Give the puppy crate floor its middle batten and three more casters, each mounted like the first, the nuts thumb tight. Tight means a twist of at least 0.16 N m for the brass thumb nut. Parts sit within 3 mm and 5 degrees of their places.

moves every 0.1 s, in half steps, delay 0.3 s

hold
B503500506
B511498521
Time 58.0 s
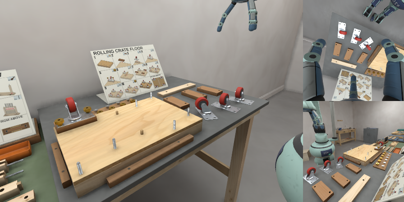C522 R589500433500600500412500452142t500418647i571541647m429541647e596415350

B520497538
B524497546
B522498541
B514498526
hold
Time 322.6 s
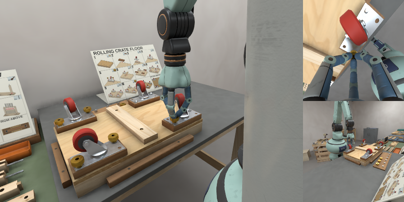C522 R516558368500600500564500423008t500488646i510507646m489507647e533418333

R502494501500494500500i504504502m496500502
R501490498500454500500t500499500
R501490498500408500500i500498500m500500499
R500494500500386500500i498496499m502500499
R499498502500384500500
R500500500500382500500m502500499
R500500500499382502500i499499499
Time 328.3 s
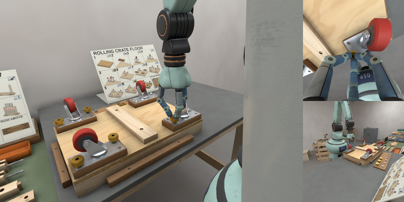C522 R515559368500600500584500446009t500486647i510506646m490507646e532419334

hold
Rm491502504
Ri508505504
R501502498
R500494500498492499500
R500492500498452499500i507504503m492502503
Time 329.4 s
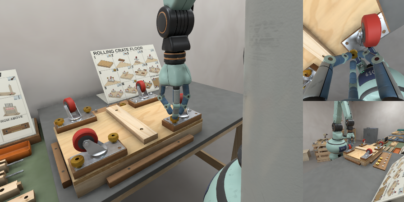C522 R516557368500600500596500471016t500487646i515509648m484508649e533418332

R500500500499384502500
R500500500500382500500
R500500500500382500500
R500500500500384500500
R500500500500382500500
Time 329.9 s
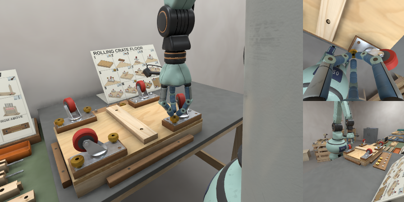C522 R516557368500600500576500566010t500487646i512507647m488507647e533418332

R500500500500380500500
R500502500500380500500
R500502500500384500500
R500500500500384500500
R500500500500384500500
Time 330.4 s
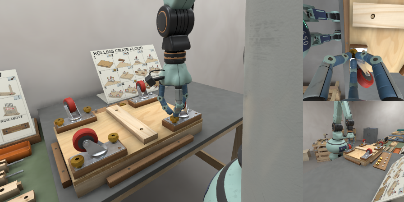C522 R516557368500600500462500593010t500487646i512507647m489507647e533418332

R500500500500384500500
R500500500500382500500
R500500500500382500500
R500500500500382500500
R500500500500384500500
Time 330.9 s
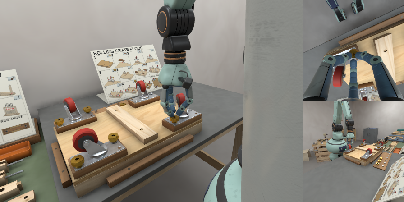C522 R516557368500600500402500519010t500487646i512507647m489507647e533418332

R500500500500382500500
R500500500500382500500
R500500500500384500500
R500504500500382500500
R500508500500390500500
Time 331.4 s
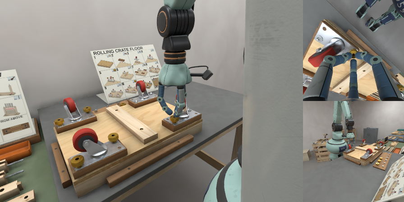C522 R516557368500600500450500414010t500487646i512507647m489507647e533418332

R500514500500430500500
R500516500500484500500
R500510500500546500500
R502510501500594500500
R502510501500616500500
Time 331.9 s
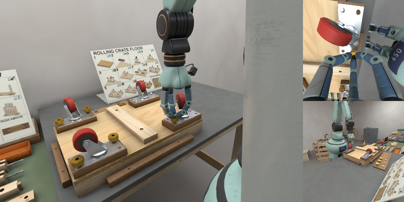C522 R516559368500600499521499402010t500487646i511506646m489506646e532419334

R500510500500620500500i499501500
R500510500501622498500
R500510500501622498500
R500510500500620500500i499501501
R502510501500620500500
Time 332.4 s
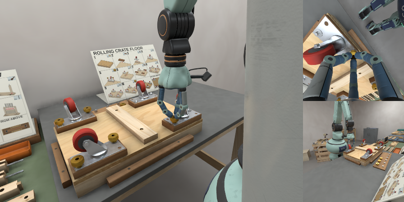C522 R516559368500600500436499423010t500487646i512506646m489507646e532419334

R502510501498620499500
R502510501498620499500i498502501
R502510501498622499500m500500501
R502510501501620498500
R502510501501622498500
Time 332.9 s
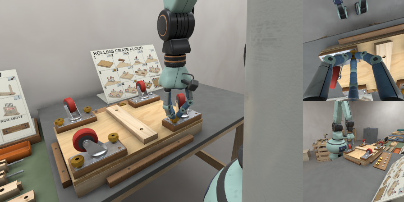C522 R516559368500600500406500535010t500487646i512505646m489506646e532419334

R502510501498618499500i498503501
R502510501498620499500t500501500
R500510500498622499500m499501501
R501510498500618500500i498504501
R503510499500620500500
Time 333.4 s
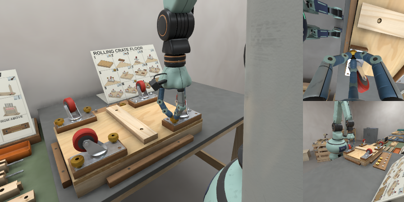C522 R516559368500600500491500600009t500486647i512505646m489506646e532419334

R500510500498620499500i498505501
R500510500498620499500t500502499
R501510498500620500500
R501510498500620500500i499505501
R501510498498620499500
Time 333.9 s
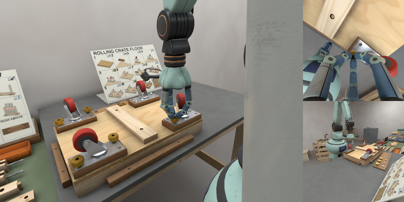C522 R516559368500600500585500552009t500487647i511505646m489506646e532419334

R500510500498622499500t500501500i499505501m500501501
R500510500500620500500
R501510498500612500500
R501510498500572500500i500505501
R501510498500528500500
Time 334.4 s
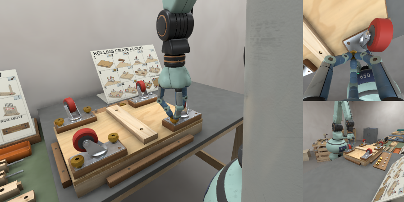C522 R515559368500600500584500446009t500488646i510506646m489507647e532419334

Rm500500501
hold
Rm500499501
R501502498t500499500
R501494498500494500500
R500492500500452500500i501502501
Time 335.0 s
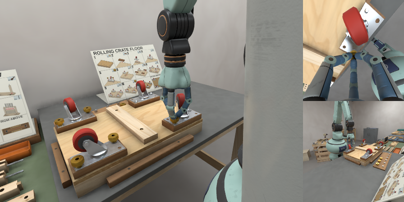C522 R516559368500600500564500423009t500488647i510507646m489507647e532419334

R500492500500408500500i501497500
R500494500500386500500i501496499m500500499
R500498500500382500500
R500500500500382500500
R502500501499384502500i500499500
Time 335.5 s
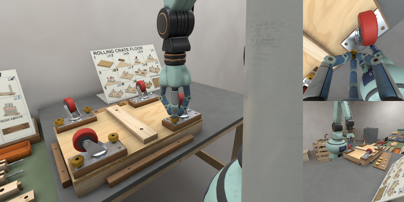C522 R516558368500600500587500451011t500487647i511510647m489506647e533418332

R502500501499382502500
R500500500502384501500
R498500499502384501500
R500500500500382500500
R500500500500382500500
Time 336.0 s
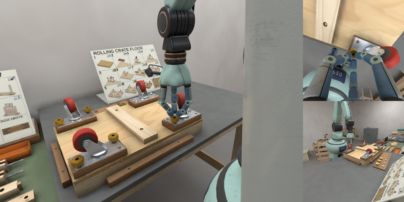C522 R516557368500600499582501557010t500487647i511507647m489506647e533418332

R500500500500384500500
R500500500500384500500
R500500500500382500500
R500500500500384500500
R500500500500384500500
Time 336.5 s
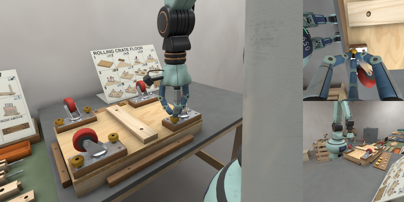C522 R516557368500600500474500596009t500487647i511506647m489506647e533418332

R500500500500382500500
R500502500500384500500
R500502500500384500500
R500500500502382501500
R500500500502382501500
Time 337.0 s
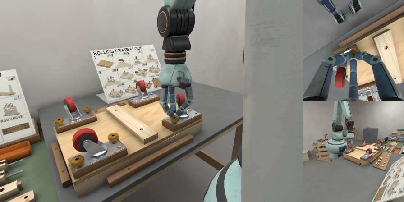C522 R516557368500600500404500529009t500487647i511506647m489506647e533418332

R500500500500382500500
R500500500500384500500
R500500500500384500500
R500504500500382500500
R500508500502392501500
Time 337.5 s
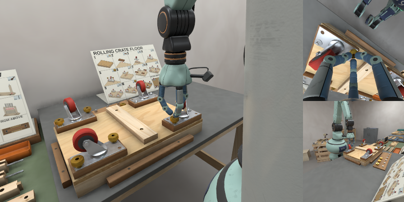C522 R516557368500600499441499419009t500487647i511506647m489506647e533418332

R500512500502432501500
R501516498500486500500
R500512500500542500500
R500508500500584500500
R500508500500604500500
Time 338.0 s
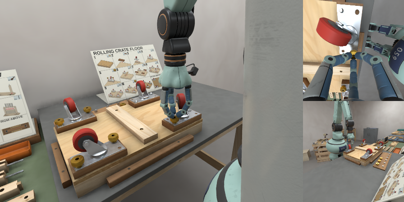C522 R516559368500600500522500402009t500487647i511506646m489506646e532419334

R500508500500606500500i500502501
R499508502498608499500m499500501
R501508503498608499500i500503502
R502508501500608500500
R500508500500606500500m499499502
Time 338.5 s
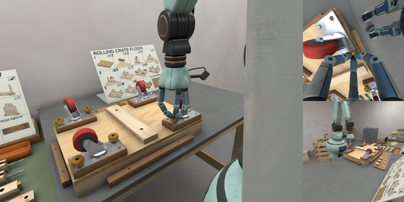C522 R516559368499600500445500417009t500487647i511505646m489507646e532419334

R500510500500608500500
R499510502498608499500i501503502
R502510501498606499500i500504501m498499501
R503510499498606499500
R502510501498608499500i500506501m496498501
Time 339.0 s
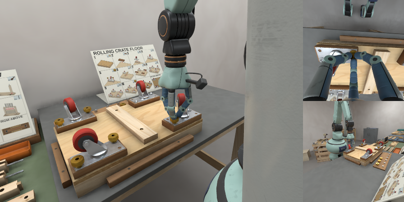C522 R516559368499600500400499492009t500487647i511505646m490507646e532419334

R502510501498608499500t500501500i500506502m495497502
R503510499499608497500i500507502
R503510499498608499500m493496502
R502510501498608499500
R503510499498600499500i501508503m491496503
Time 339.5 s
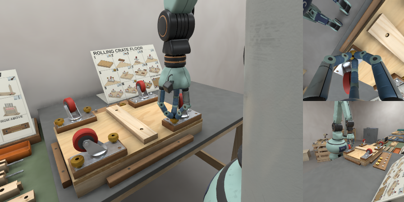C522 R515559368499600500447500585009t500487647i512502646m493509646e532419334

R503510499500564500500i501509503m491496503
Rm491496503
R503510499498506499500i502510503m490496503
Rm490497503
Rt500501499i502511503m489497503
